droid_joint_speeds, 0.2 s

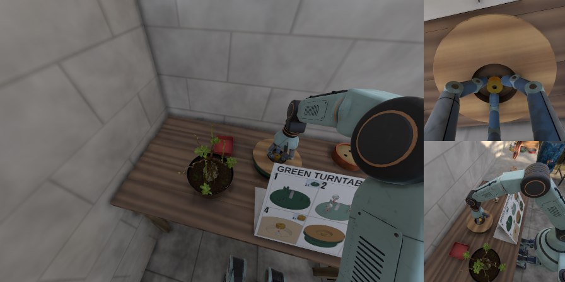R joints -5 28 88 -1 53 -47, 524 43 82, 0 -1 -100, 60 80 0, 29, tips 0 -22 147, 20 11 147, -20 11 147. Torso joints 198. Base. Camera 52 231 644, 64 17 -75, 26 -96 0

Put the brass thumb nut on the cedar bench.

[0.00, -0.01, 0.02, -0.01, -0.02, 1.52, 0.92, 0.000, 0.005, 0.000, -0.012, -0.006, 0.000, 0.012, -0.010, 0.000, 0.000, 0.000, 0.000, 0.00]
